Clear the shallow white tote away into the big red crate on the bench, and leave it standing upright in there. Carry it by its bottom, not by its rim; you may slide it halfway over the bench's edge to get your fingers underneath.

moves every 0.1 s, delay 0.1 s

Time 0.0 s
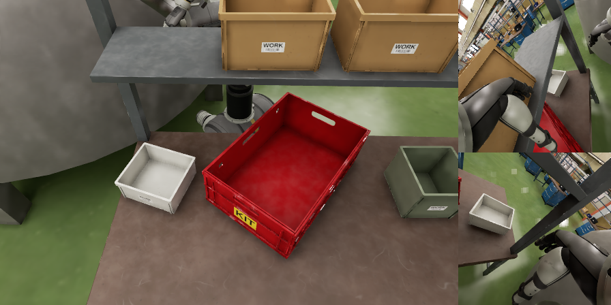C550 R449653522500600500427500432080t513490603i518589604m503590605r489590602l476588586e402626583 L522611496500600500573500568081t513510603i518411604m503411605r489410602l476412586e584631525

hold
L503506510501500504500e508511494
L507515527503499510500e519527491
L511526538505498516500e529542498
L514536542509496520500e533555502
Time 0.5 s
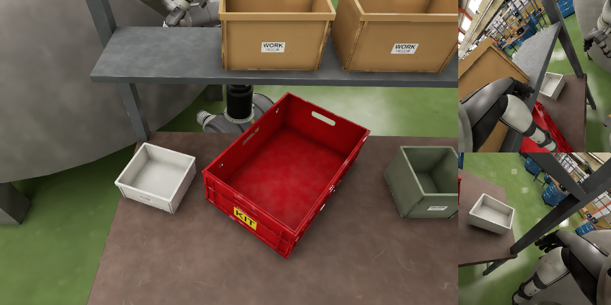C550 R449653522500600500427500432080t513490603i518589604m503590605r489590602l476588586e402626583 L524616503490599503572505569081t513510603i518411604m503410605r489410602l476412586e588636523

L513542534512495521500e530563495
L510543519514494520500
L508542508515493518500
L507541498515493516500e507562483
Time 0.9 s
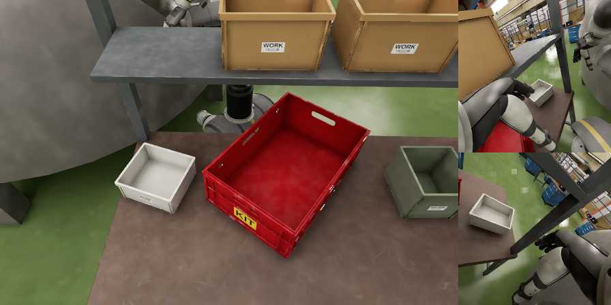C550 R449653522500600500427500432080t513490603i518589604m503590605r489590602l476588586e402626583 L528634516460590518563513576081t513510603i518411604m503411605r489410602l476412586e600662520

L505541489515492514500e505561495
L505541483516492513500e504562509
L503545475518491512500
L501548468520490511500
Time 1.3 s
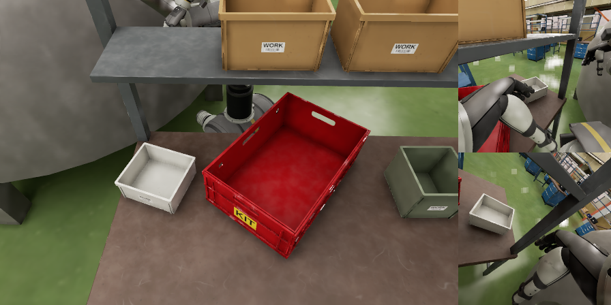C550 R449653522500600500427500432080t513490603i518589604m503590605r489590602l476588586e402626583 L529653509438571533550504586081t513510603i518411604m503410605r489410602l476412586e603695520

L497550462524490509500e494549521
L492550459528491506500e494535515
L485547458530492501500e498510508
L481542460530494495500e504489499
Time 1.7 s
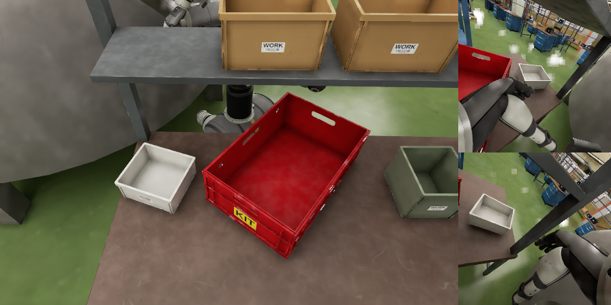C550 R449653522500600500427500432080t513490603i518589604m503590605r489590602l476588586e402626583 L526671495427550546541478589081t513510603i518411604m503410605r489410602l476412586e601710527

L476536462529494489500e506469483
L472530462527495485500e503454467
L464526462522496482500e494451449
L456524462517498481500e482458435
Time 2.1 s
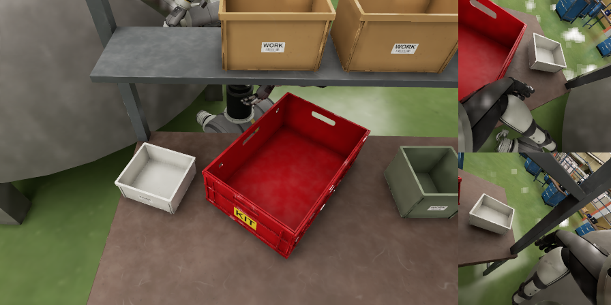C550 R449653522500600500427500432080t513490603i518589604m503590605r489590602l476588586e402626583 L513687477432540561524434571081t513510603i518411604m503410605r489410602l476412586e601693514

L450521462509501484500e471470430
L447518463503504489500e461480432
L445514466498507493500e457488439
L444512468495510497500
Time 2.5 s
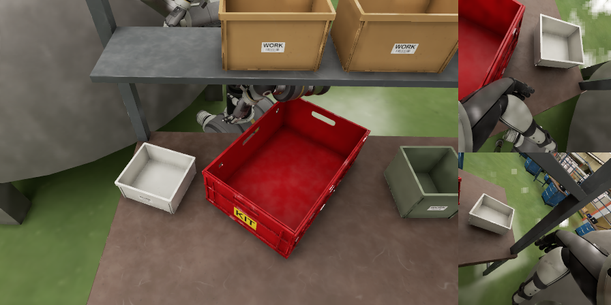C550 R449653522500600500427500432080t513490603i518589604m503590605r489590602l476588586e402626583 L494695463442546567515425564081t513510603i518411604m503410605r489410602l476412586e591685491

L443511468492512500500
L442510469490513502500
L442508470489515505500e448498465
L441508471488516506500
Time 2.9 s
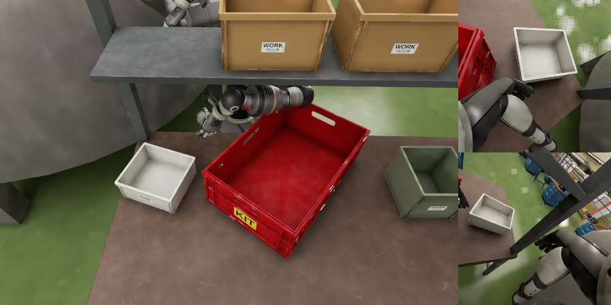C550 R449653522500600500427500432080t513490603i518589604m503590605r489590602l476588586e402626583 L470700450455554571527432568081t513510603i518411604m503410605r489410602l476412586e569683470

L442509471484516506500
L443512472481515505500
L445514473477513503500
L447518475473510500500
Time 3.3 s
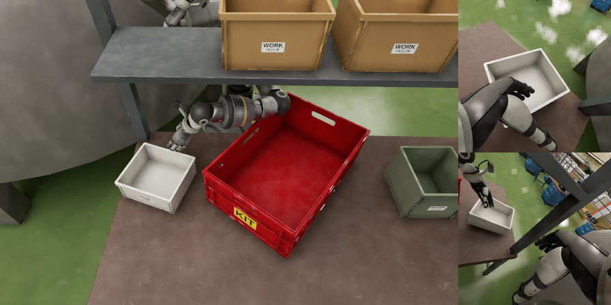C550 R449653522500600500427500432080t513490603i518589604m503590605r489590602l476588586e402626583 L442706436469571564550455574081t513510603i518411604m503410605r489410602l476412586e539683457

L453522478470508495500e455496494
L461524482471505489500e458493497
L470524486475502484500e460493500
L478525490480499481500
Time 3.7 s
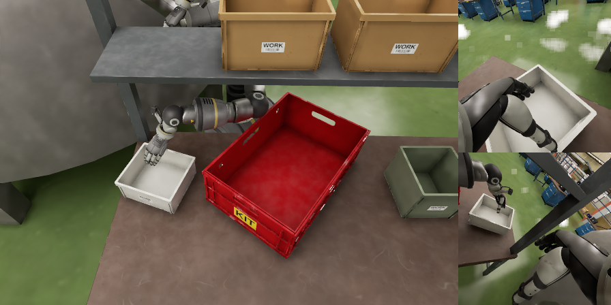C550 R449653523500600500427500432080t513490603i518589604m503590605r489590602l476588586e402626583 L425718428486593533552479583081t513510603i518411604m503410605r489410602l476412586e520682455

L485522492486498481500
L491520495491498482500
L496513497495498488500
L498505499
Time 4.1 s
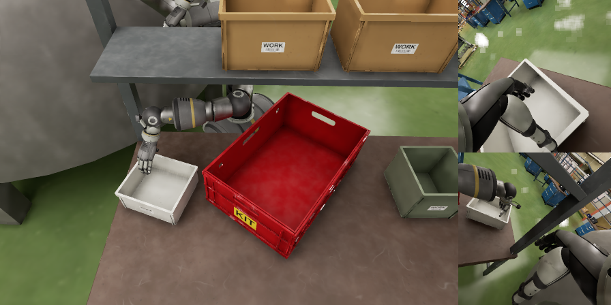C550 R449653522500600500427500432080t513490603i518589604m503590605r489590602l476588586e402626583 L421726425509598518545479587081t513510603i518411604m503410605r489410602l476412586e506681457

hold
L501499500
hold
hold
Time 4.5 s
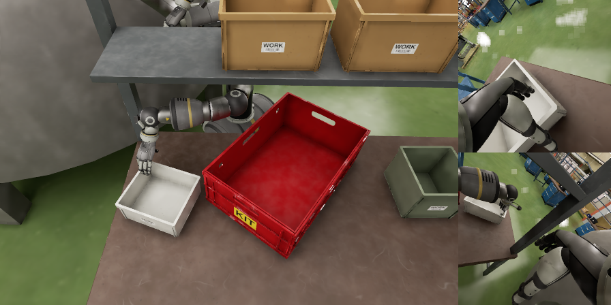C550 R449653522500600500427500432080t513490603i518589604m503590605r489590602l476588586e402626583 L421726425509598518544480587081t513510603i518411604m503410605r489410602l476412586e505681457

L506500489500492500500
L512499478500484500500
L516499472500481500500
L516499472500480500500
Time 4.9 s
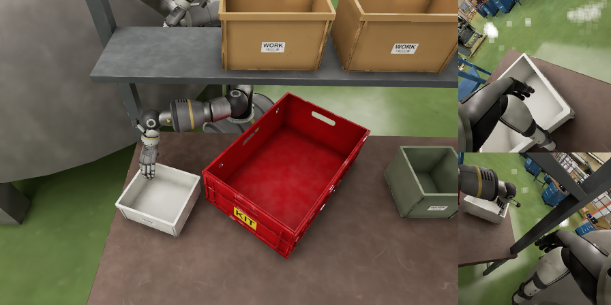C550 R449653522500600500427500432080t513490603i518589604m503590605r489590602l476588586e402626583 L426726417506598520527480594081t513510603i518411604m503410605r489410602l476412586e505681457

L516499472500480500500e496496501
L515499473500481500500
L514499475500482500500
L512500479500484500500
